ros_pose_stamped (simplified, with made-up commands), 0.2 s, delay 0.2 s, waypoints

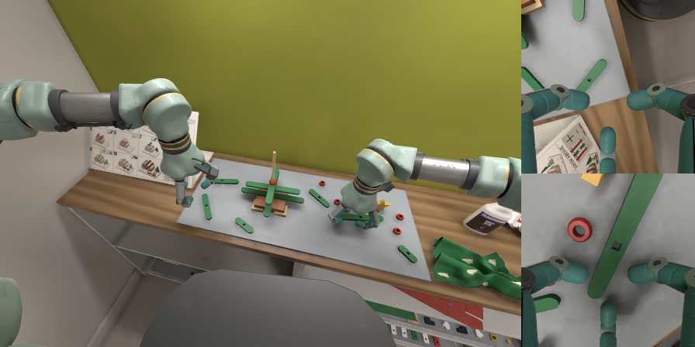R 471 -212 15, 0 0 -100, -100 9 0, 44, tips 0 -30 133, 26 15 133, -26 15 133. L 431 218 139, 0 0 -100, -100 -7 0, 43, tips 0 29 133, 25 -14 133, -25 -15 133. Base. Camera 106 9 566, 69 7 -72, 11 -99 0
right_pose: {position: {x: 0.4708, y: -0.2125, z: 0.0154}, orientation: {x: 0.676, y: -0.737, z: 0.001, w: 0.001}}
right_gripper: {position: 0.0442}
right_thumb: {thumb_x: 0.0000, thumb_y: -0.0302, thumb_z: 0.1329}
right_index: {index_x: 0.0262, index_y: 0.0151, index_z: 0.1327}
right_middle: {middle_x: -0.0257, middle_y: 0.0150, middle_z: 0.1326}
left_pose: {position: {x: 0.4308, y: 0.2176, z: 0.1391}, orientation: {x: -0.731, y: 0.682, z: 0.002, w: 0.000}}
left_gripper: {position: 0.0425}
left_thumb: {thumb_x: 0.0000, thumb_y: 0.0294, thumb_z: 0.1326}
left_index: {index_x: 0.0253, index_y: -0.0144, index_z: 0.1329}
left_middle: {middle_x: -0.0253, middle_y: -0.0149, middle_z: 0.1327}
base: {forward: 0.0000, left: 0.0000, turn_left: 0.000}

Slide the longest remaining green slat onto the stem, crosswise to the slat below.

right_pose: {position: {x: 0.4708, y: -0.2126, z: 0.0067}, orientation: {x: 0.681, y: -0.733, z: -0.002, w: 0.001}}
right_gripper: {position: 0.0439}
right_thumb: {thumb_x: 0.0000, thumb_y: -0.0304, thumb_z: 0.1329}
right_index: {index_x: 0.0261, index_y: 0.0153, index_z: 0.1326}
right_middle: {middle_x: -0.0248, middle_y: 0.0142, middle_z: 0.1327}
left_pose: {position: {x: 0.4307, y: 0.2176, z: 0.1392}, orientation: {x: -0.731, y: 0.682, z: 0.002, w: 0.000}}
left_thumb: {thumb_x: 0.0000, thumb_y: 0.0294, thumb_z: 0.1324}
left_index: {index_x: 0.0246, index_y: -0.0146, index_z: 0.1320}
left_middle: {middle_x: -0.0260, middle_y: -0.0153, middle_z: 0.1327}
base: {forward: 0.0005, left: 0.0002, turn_left: -0.001}
